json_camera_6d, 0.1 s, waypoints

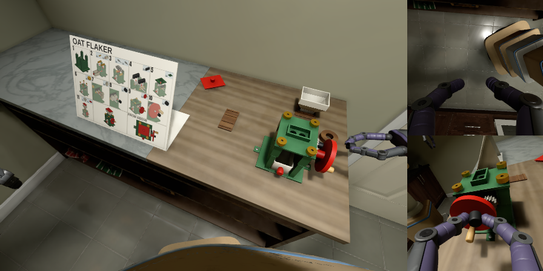R 408 29 508, -95 10 31, 21 -53 82, 13, tips 0 -15 146, 0 15 146. L -363 78 336, 0 59 81, 95 24 -18, 30, tips 0 24 146, 0 -23 146. Base. Camera 572, 0 -60 -80
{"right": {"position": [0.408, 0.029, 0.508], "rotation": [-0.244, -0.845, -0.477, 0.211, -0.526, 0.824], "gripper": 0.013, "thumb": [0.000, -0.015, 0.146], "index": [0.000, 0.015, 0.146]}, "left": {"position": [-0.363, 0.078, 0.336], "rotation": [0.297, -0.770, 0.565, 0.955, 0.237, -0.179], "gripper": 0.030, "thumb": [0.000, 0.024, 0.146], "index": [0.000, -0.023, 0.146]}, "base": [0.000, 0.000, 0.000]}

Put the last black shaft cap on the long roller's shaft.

{"right": {"position": [0.414, 0.068, 0.518], "rotation": [-0.039, -0.990, -0.137, 0.259, -0.143, 0.955], "gripper": 0.001, "thumb": [0.000, -0.009, 0.144], "index": [0.000, 0.004, 0.142]}, "left": {"position": [-0.364, 0.078, 0.336], "rotation": [0.297, -0.770, 0.565, 0.955, 0.237, -0.179], "gripper": 0.029, "thumb": [0.000, 0.024, 0.146], "index": [0.000, -0.023, 0.146]}, "base": [0.000, 0.000, 0.001]}
